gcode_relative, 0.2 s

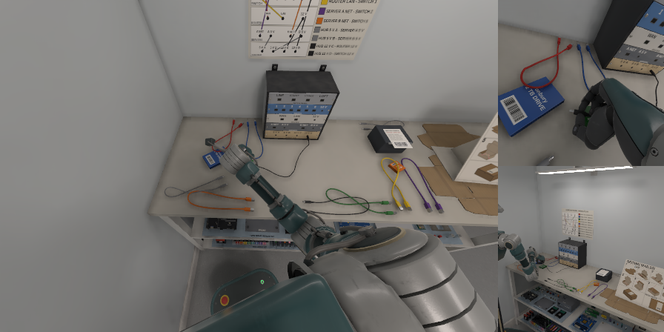R 555 -145 30, 23 19 -96, 64 -77 0, 0, tips 17 35 106, 19 55 108, 7 44 67, -10 41 60, -21 40 54. Base. Camera 120 -30 632, 53 -21 -82, -37 -93 0

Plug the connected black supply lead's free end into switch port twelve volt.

G91 G1 X-4.2 Y-5.1 Z3.5 A1.7 B-0.4 C-0.5 S0.0
